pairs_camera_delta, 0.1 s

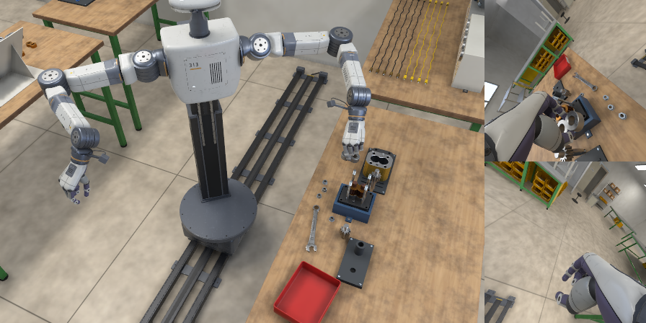R -560 125 1492, 3 69 73, -57 61 -55, 12, tips 15 28 124, 15 66 125, 6 43 74, -10 40 66, -22 39 60. L 412 -26 1630, 21 74 63, 40 -66 64, 11, tips 15 -29 124, 15 -64 125, 6 -45 63, -10 -43 56, -22 -42 51. Base. Camera 1372, -3 -69 -73

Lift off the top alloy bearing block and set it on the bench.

R: position x=+0 y=+1 z=+0 rotation rx=+0.1 ry=+0.0 rz=+0.0 thumb thumb_x=+0 thumb_y=+0 thumb_z=+0 index index_x=+0 index_y=-1 index_z=+0 middle middle_x=+0 middle_y=+0 middle_z=+0 ring ring_x=+0 ring_y=+0 ring_z=-1 little little_x=+0 little_y=+0 little_z=+0 | L: position x=-2 y=+24 z=+51 rotation rx=+0.1 ry=-0.2 rz=+0.2 grip=-11 thumb thumb_x=+1 thumb_y=-9 thumb_z=-2 index index_x=+1 index_y=+9 index_z=-2 middle middle_x=+0 middle_y=+0 middle_z=+0 ring ring_x=+0 ring_y=+0 ring_z=+0 little little_x=+0 little_y=+0 little_z=+0 | base forward=+0 left=+0 turn_left=+0.0
